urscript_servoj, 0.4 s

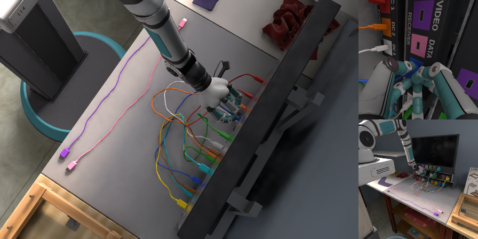R joints -10 66 97 16 -38 41, 756 82 149, 82 -3 -58, 37 -74 56, 13, tips 0 -22 146, -1 -5 133, 6 7 140, -8 9 142, -20 1 145. Torso joints 875. Base. Camera 748 -244 1274, -11 19 -98, 85 53 1
servoj([-0.1776, 1.1516, 1.6874, 0.2811, -0.6649, 0.7119])
rq_move(234)
set_thumb([0.000, -0.022, 0.146])
set_index([-0.001, -0.005, 0.133])
set_middle([0.006, 0.007, 0.140])
set_ring([-0.008, 0.009, 0.142])
set_little([-0.020, 0.001, 0.145])
set_torso([0.875])
set_base([0.000, 0.000, 0.0000])

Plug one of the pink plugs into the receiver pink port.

servoj([-0.1910, 0.9309, 1.9140, 0.3278, -0.6425, 0.6923])
rq_move(197)
set_thumb([0.000, -0.029, 0.146])
set_index([0.021, -0.008, 0.145])
set_middle([0.015, 0.020, 0.146])
set_ring([-0.016, 0.021, 0.146])
set_little([-0.027, -0.007, 0.146])
